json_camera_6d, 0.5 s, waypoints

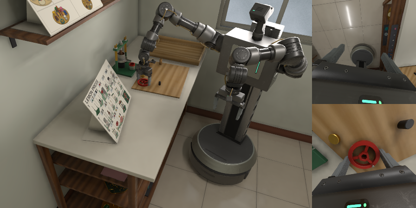R -87 -159 1771, -4 78 62, 80 40 -45, 87. L 340 37 1218, -5 78 62, -79 -41 46, 110. Base. Camera 1001, 5 -78 -62
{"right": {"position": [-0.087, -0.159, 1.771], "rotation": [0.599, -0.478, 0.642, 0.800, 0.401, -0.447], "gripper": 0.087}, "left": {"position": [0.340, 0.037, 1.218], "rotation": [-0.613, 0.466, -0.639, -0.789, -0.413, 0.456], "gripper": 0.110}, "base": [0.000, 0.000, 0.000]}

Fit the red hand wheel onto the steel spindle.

{"right": {"position": [-0.086, -0.176, 1.757], "rotation": [0.599, -0.478, 0.643, 0.800, 0.401, -0.447], "gripper": 0.077}, "left": {"position": [0.340, 0.038, 1.218], "rotation": [-0.613, 0.466, -0.639, -0.789, -0.413, 0.455], "gripper": 0.110}, "base": [0.000, 0.000, 0.000]}
